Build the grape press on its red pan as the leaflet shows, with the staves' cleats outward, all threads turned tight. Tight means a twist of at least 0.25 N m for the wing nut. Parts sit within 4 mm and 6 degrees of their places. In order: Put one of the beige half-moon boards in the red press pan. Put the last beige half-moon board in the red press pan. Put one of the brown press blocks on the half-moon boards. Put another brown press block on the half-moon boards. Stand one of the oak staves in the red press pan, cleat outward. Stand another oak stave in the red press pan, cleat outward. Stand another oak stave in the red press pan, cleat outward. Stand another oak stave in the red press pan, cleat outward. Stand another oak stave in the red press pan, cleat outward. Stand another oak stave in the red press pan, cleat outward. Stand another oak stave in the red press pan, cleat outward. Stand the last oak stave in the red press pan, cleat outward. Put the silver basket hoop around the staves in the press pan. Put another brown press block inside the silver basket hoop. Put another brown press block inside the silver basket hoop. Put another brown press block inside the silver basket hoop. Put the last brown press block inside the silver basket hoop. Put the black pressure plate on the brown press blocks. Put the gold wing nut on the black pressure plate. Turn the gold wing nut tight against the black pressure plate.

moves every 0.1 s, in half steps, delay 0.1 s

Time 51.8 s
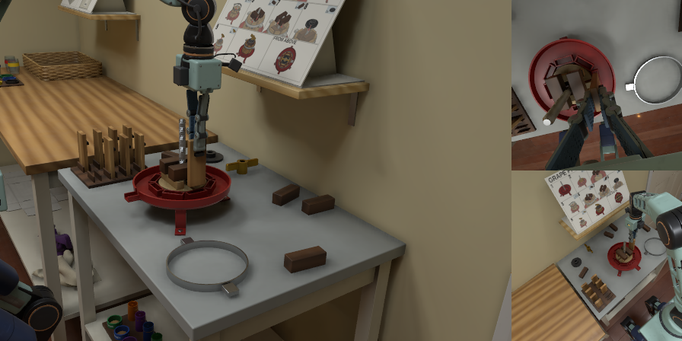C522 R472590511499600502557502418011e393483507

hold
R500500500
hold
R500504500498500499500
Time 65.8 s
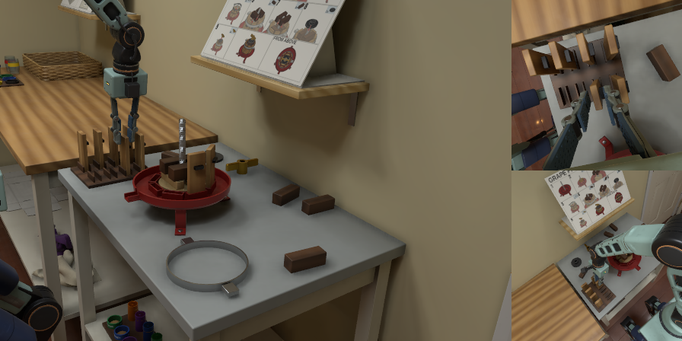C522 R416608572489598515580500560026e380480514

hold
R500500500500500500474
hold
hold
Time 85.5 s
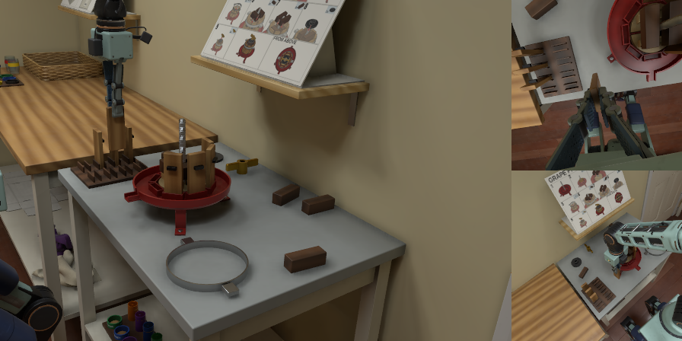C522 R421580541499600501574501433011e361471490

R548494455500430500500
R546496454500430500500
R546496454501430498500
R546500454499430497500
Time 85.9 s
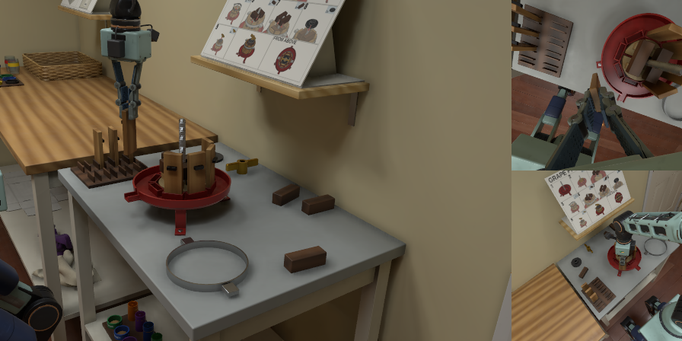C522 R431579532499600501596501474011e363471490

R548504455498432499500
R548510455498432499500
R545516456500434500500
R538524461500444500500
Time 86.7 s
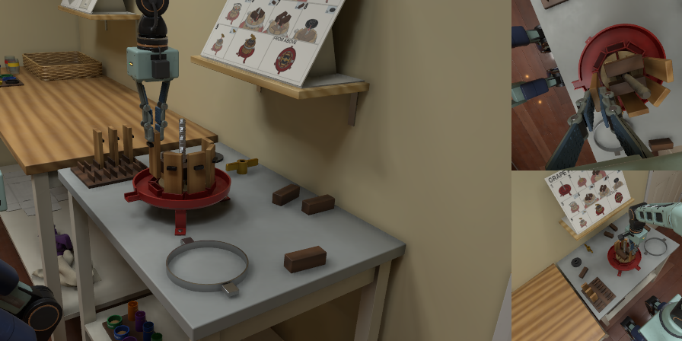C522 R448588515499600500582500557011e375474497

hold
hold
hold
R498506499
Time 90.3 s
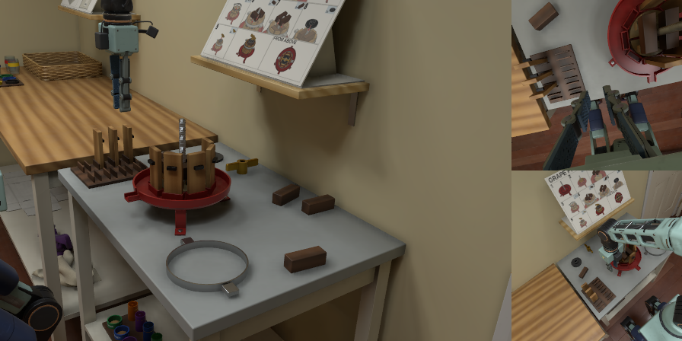C522 R420578549500600500555500416026e363472494

R458508550500570500500
R459510553500570500500
R460512551502570501500
R459514549502570501500
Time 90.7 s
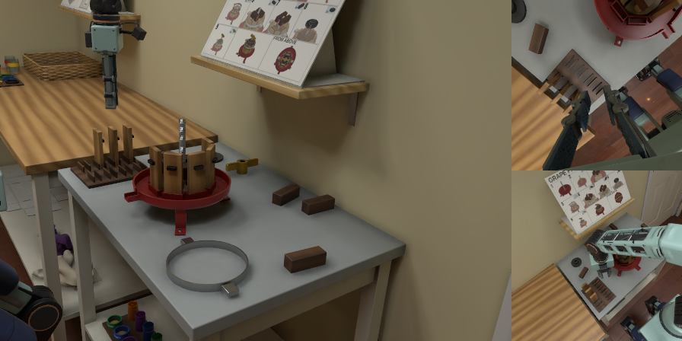C522 R410581563500600500498500400026e363472500

R461516549502568501500
R459522553502570501500
R460526551502570501500
R463534546503562499500e490510540
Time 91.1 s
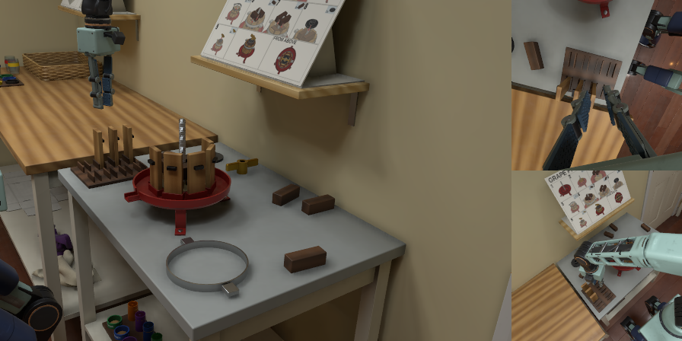C522 R401585574499600500447500415026e363474507

R469540538503552499500
R476544528500538500500
R490544515500522500500
R496534507
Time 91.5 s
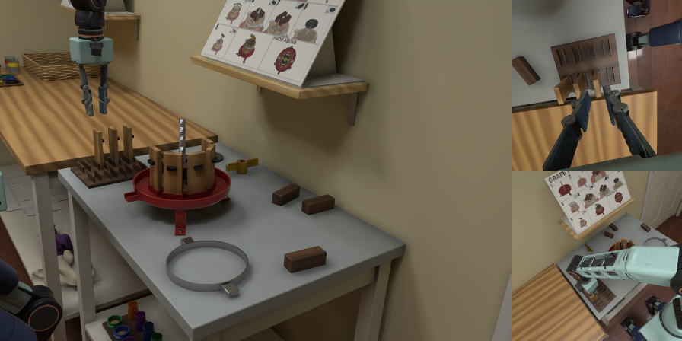C522 R395594581500600500421500438026e361477516

R497516501502502501500
hold
hold
hold
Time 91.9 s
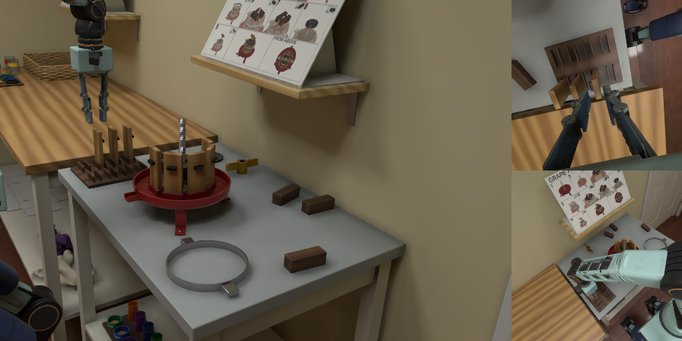C522 R394597582499600501420500440026e362477517

R500520500
R500540500
R502548501
R500544500
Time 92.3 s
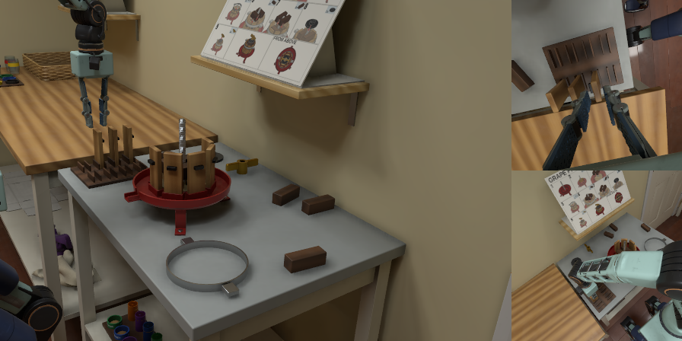C522 R394603582499600501420500440026e363479521

R498532499
R500516500
R502506501
hold
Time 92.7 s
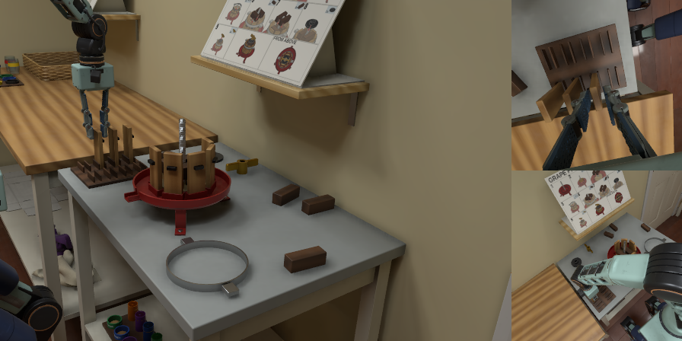C522 R394609582499600501420500440026e363480524

hold
R500500500500500500474
hold
hold
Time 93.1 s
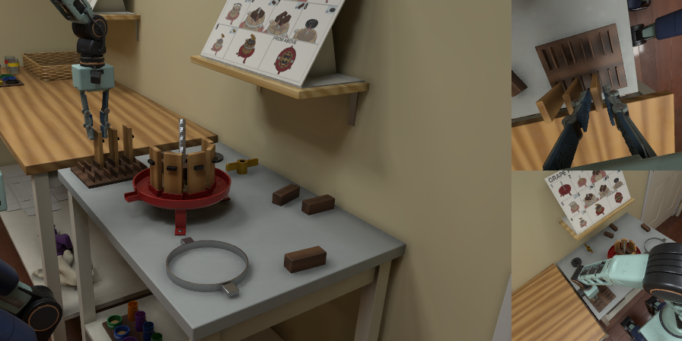C522 R394609582499600501420500440016e363480524

hold
hold
hold
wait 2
R500478500
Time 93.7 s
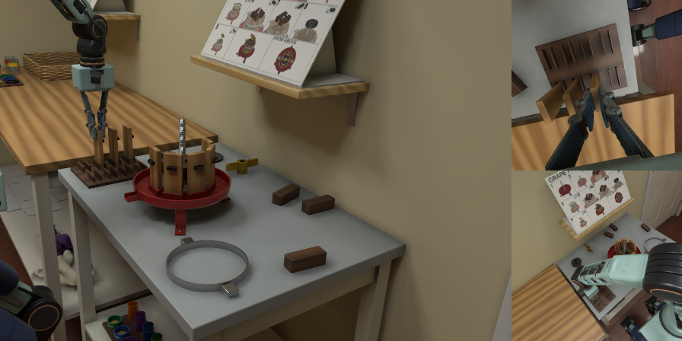C522 R394609582499600501420500440011e363480524

R501458498
R510446489500496500500
R524444481499490502500
R547446466499482502500
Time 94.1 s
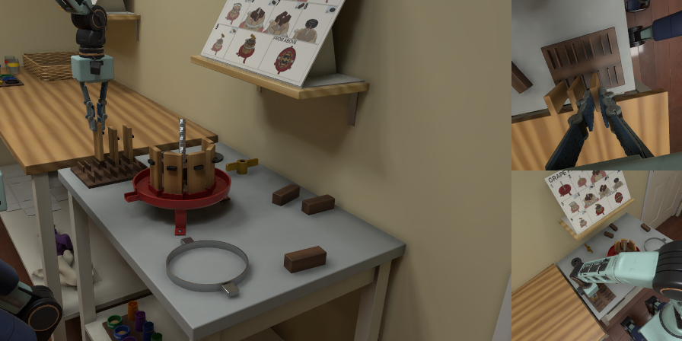C522 R396600580499600501421500438011e363477516

R569450455497476501500
R584456447499472502500
R591464446499470502500
R596470446500470500500
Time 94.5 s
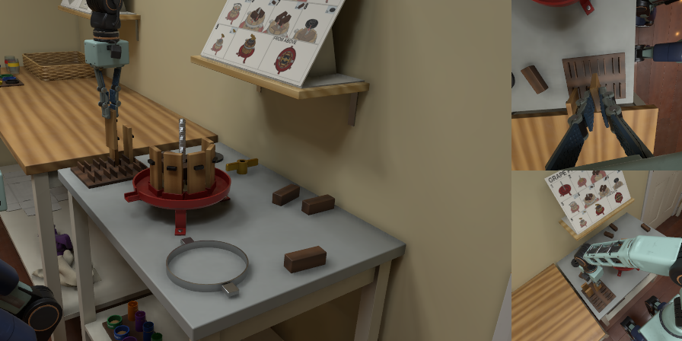C522 R412589570498600501434499424011e367475509

R597472447498470499500
R597476449499472497500
R598480450501472498500
R599482448501470498500
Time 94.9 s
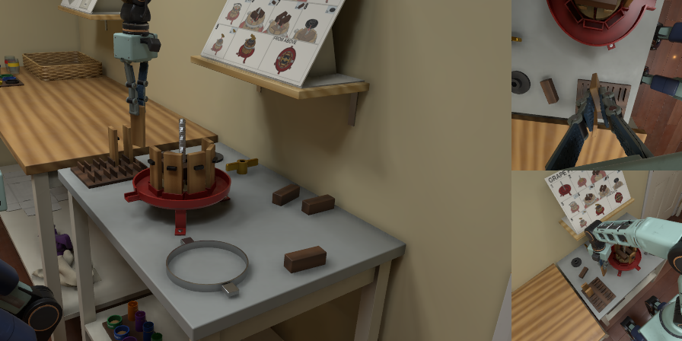C522 R434583559498600501453500412011e373476509

R599488448501470498500
R599496448502472496500
R593506451502474496500
R573520459499480497500
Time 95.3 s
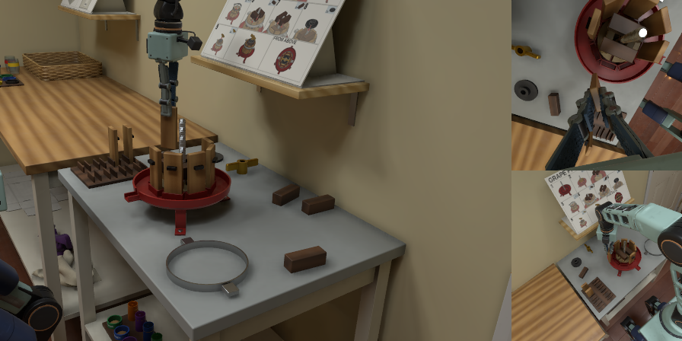C522 R455581547499600502473502404011e384480510

R550534469499486497500
R524540483
R507536495
R500522500498500499500
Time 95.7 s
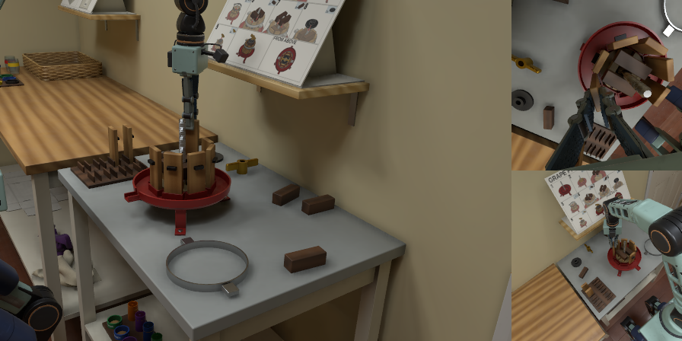C522 R465589542500600502482502402011e390483512

hold
hold
hold
R501504498500498500500
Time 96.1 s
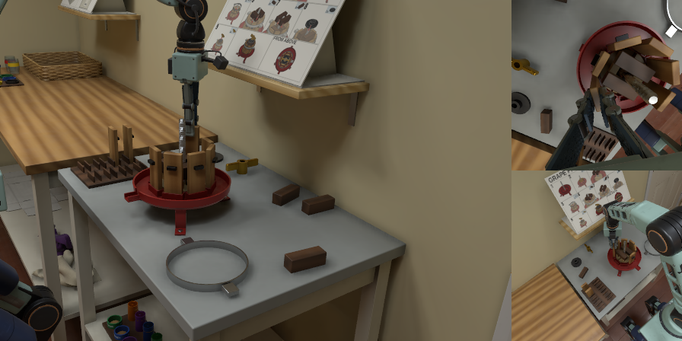C522 R465590542500600501482501402011e390483512

R501508498
R500510500
R500510500
R500518500
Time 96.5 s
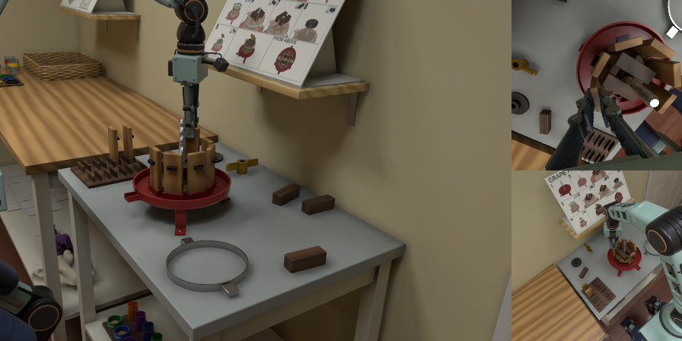C522 R465592542500600501483501402011e391484513

R500526500
R500522500
R500512500
hold
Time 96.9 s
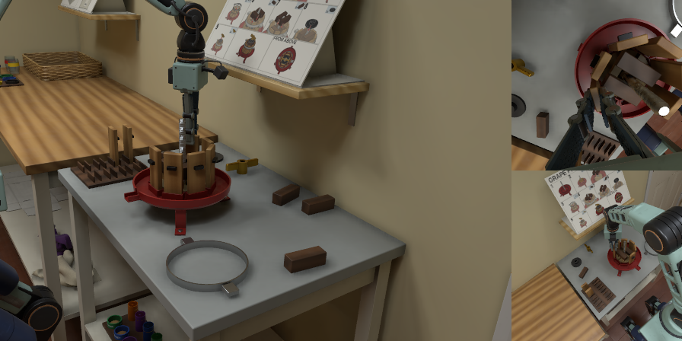C522 R465596542500600501483501402011e392485514

hold
R500504500500500500515
hold
hold
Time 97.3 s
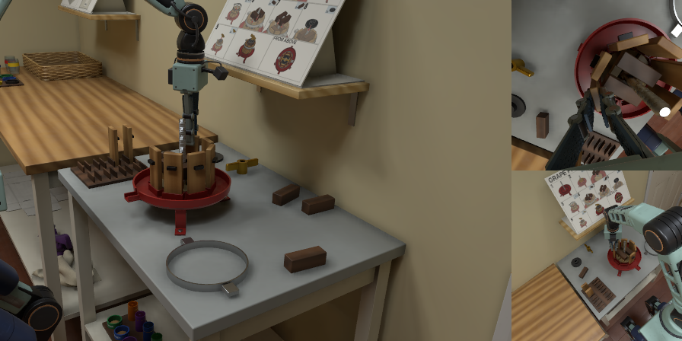C522 R465597542500600501483501402013e392485514

hold
R500500500
hold
R500488500
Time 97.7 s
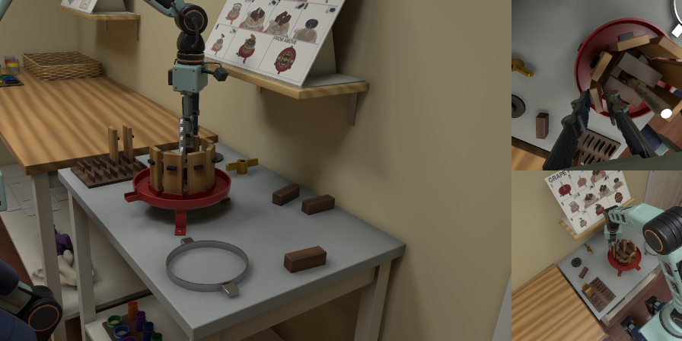C522 R465597542500600501483501402026e392485514

R500468500
R498452504
R492446507500502500500
R477448518499508502500
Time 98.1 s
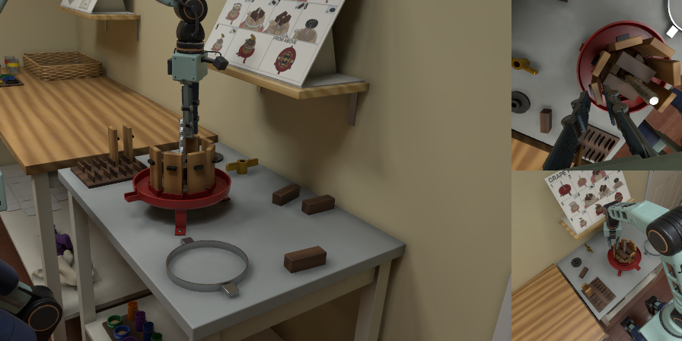C522 R464589542500600501483501402026e390483512

R458454532499516502500
R437466548500522500500
R422476559500526500500
R415484564500530500500
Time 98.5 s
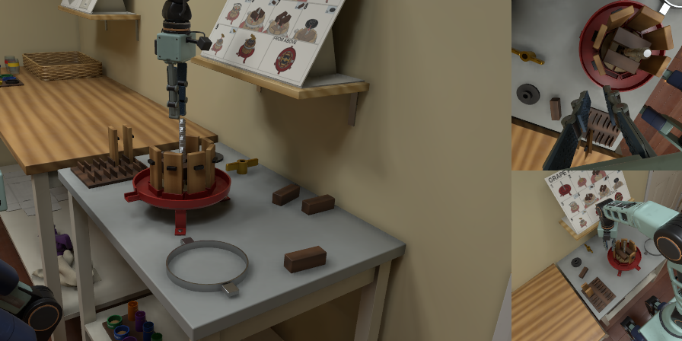C522 R451580552500600501467501406026e380479510

R414494566499532502500
R414502566499532502500
R414506566500530500500
R413510568502530501500
